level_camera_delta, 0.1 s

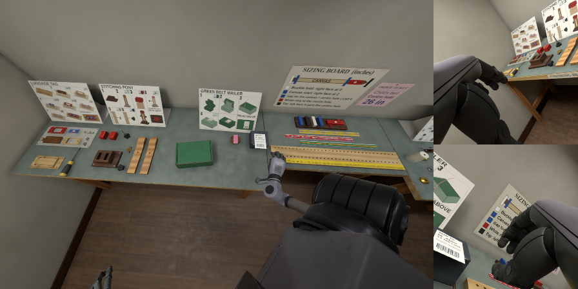R 330 792 336, 23 67 71, 21 -74 64, 23, tips 15 28 124, 22 66 125, 5 65 125, -12 66 122, -32 67 109. L -340 670 -189, -32 90 29, 67 43 -61, 96, tips 15 12 123, 26 -105 124, 5 -106 125, -16 -106 122, -40 -103 103. Base. Head -48 62. Camera 1802, 0 88 47, 100 0 0

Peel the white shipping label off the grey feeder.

R499500500500500500501t500500500i500500500r500500500l500500500 L499500500500500500500t500500501i500500500m500500500r500501500l500500500 B470478553
